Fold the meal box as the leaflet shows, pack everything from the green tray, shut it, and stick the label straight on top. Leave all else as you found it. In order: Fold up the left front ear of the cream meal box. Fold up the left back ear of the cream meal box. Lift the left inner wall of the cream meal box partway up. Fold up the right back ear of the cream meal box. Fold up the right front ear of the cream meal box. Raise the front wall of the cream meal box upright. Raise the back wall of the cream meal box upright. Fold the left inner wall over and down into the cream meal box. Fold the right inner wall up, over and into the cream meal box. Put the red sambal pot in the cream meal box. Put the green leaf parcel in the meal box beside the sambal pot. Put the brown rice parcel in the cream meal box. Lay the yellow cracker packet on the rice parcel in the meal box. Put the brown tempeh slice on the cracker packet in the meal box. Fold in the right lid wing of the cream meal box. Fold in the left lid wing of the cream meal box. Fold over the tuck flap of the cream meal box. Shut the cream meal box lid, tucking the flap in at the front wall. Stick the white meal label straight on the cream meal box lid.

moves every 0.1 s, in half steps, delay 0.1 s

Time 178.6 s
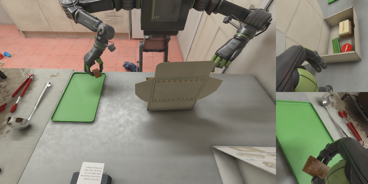C551 R447621388501600501420501439032t515522624i523569625m506569625r490541557l478542552e409568454 L593604376499600497582502557036t515479625i524428625m506428625r490460566l479461559e662577442

R612452459502442499500e529488430
R621476458502440499500
R623494456503440498500t500508498m500496498r500501499
R623500456503440498500
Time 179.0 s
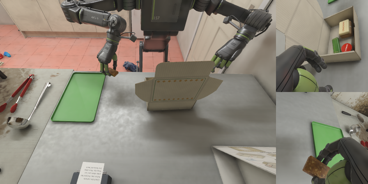C551 R473615378500600504454503411031t515523625i524569625m506569626r490542556l478542551e417567438 L593604376499600497582502557036t515479625i524428625m506428625r490460566l479461559e662578442

R624504455503440498500
R624504455502442499500
R620504463500450497500e565502433
R618506473500460497500
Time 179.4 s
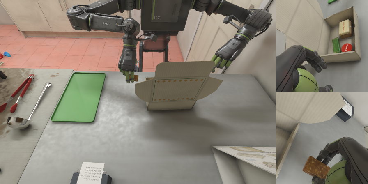C551 R500616369499600506495506400031t515523624i524568625m506569625r490543556l478542551e430569422 L593604376499600498582502557036t515479625i524428625m506428625r490460566l479461559e662577442

R609510485499474498500
R603514497499488498500
R599514505
R592514508499500498500e577506459
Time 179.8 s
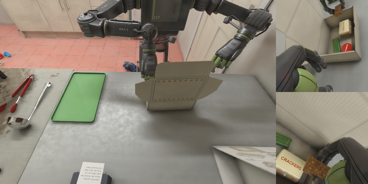C551 R523619367499600506507506400031t515523624i524568625m506569625r490543556l478542551e446572410 L593604376499600497582502557036t515479625i524428625m506428625r490460566l479461559e663577442

R559508508e553500474
R521500504e517502492
R498498501499500498500
hold
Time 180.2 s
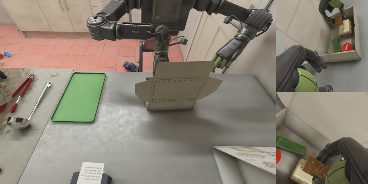C551 R531621368499600506507506400031t515523624i524568625m506569625r490543556l478542551e453572407 L593604376499600497582502557036t515479625i524428625m506428625r490460566l479461559e663577442

hold
R500498503
hold
R497500502
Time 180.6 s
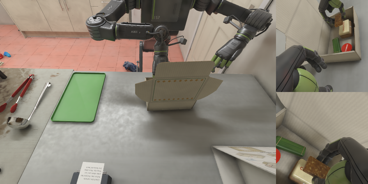C551 R531621368500600505508506400031t515523624i524568625m506569625r490543556l478542551e453572407 L593604376499600497582502557036t515479625i524428625m506428625r490460566l479461559e663577442

hold
R497498502
hold
hold
R498526501
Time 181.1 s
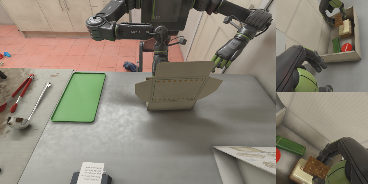C551 R531621368500600506508506400031t515523624i524568625m506569625r490543556l478542551e453572407 L593604376499600497582502557036t515479625i524428625m506428625r490460566l479461559e663577442

R497552502
R497552502
R498530501
R500514503
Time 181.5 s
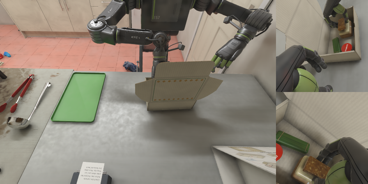C551 R531630368500600506507506400031t515523624i524568625m506569625r490543556l478542551e453578408 L593604376499600497582502557036t515479625i524428625m506428625r490460566l479461559e663577442

hold
R497500502
hold
Rt500506499i500497499m500498500 Lt500493499i500505500m500505500
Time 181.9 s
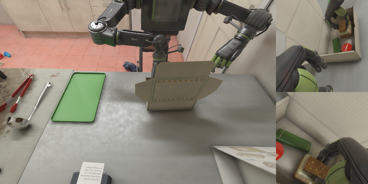C551 R531631368500600505508505400030t515523624i524568625m506569625r490543556l478542551e453578408 L593604376499600497582502557036t515479625i524428625m506428625r490460566l479461559e663577442

Rt500502500i500499500m500499500
Rt500499500i500501500m500501500 Lt500494500i500505500m500505500
Rt500497500i500504500m500503500 Lt500499500i500501500m500501500
Rt500495500i500506500m500505500 Lt501491498i500505499m500504499r500500499l500500499
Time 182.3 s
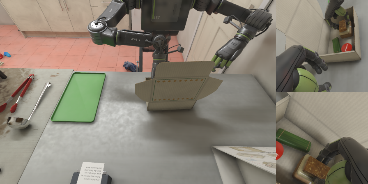C551 R531631368500600505508505400034t514521624i524569625m506570625r490543556l478542551e453578408 L593604376499600497582502557024t515472624i524434625m506433625r490460566l479461559e663577442

Rt501494500i500510500m500508500r500500503l501498502 Lt500496499i500502499m500502499r500501500l500501500
Rt501496500i500509500m500508500r500499504l500499503 Lt501489497i499506499m500506498r500500498l500500498
Rt500499500i500505500m500507500r500498507l501498506 Lt500501500i500500501m500501500r500500501l500500501
Ri499500500m500502500r500499504l500499504 Lt500494498i500503499m500503499r500499498l500499499
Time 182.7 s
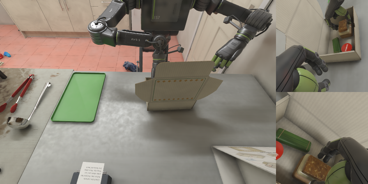C551 R530631368500600505507506400048t515516624i524579625m506579625r490541560l478540554e453578408 L593604376499600497582502557011t516464622i523438625m506438624r490460565l479461558e663577442

Ri500498500m500499500r500500504 Lt499507502i501497501m500498502r500500501l500500501
R500494503m500498500r500500502l500500502
R500484503 Li500497501
R498474501r500500502l500500502 Lt500503501m500499500
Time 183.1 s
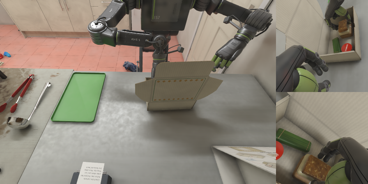C551 R531631368500600506507506400046t515516624i524577625m506578625r490541564l478540557e453578408 L593604376499600497582502557018t515469624i524436625m506436625r490460566l478461559e663577442

R498462501
R491454502500496500500r500500502e492472499
R450442500495480496500r500499501e435464527
R406436496493464488500
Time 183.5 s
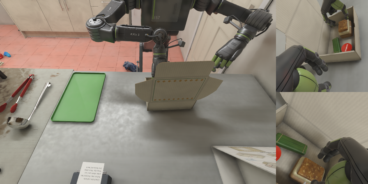C551 R527621368500600504514504401046t515516624i524577625m506578625r490541566l478540559e447572409 L593604376499600498582502557021t515471624i524435625m506435625r490460566l478461559e663577442

R390442488496472468500
R397452478502488450500
R413464468508502441500
R429474466510510437500 L496500498498502501500
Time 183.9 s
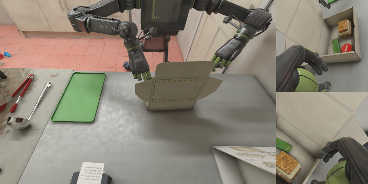C551 R507610363531595506526498403046t515516624i524577625m506578625r490540566l478540559e423572429 L592604376499600497582502557021t515471625i524435625m506435625r490460566l478461559e663577442

R437480467511514436500 L473512488498520504500
R439480466513514437500 L445522477498538507500
R440484461513514437500 L428528472499548508500
R445488451512514440500 L428530472499548508500
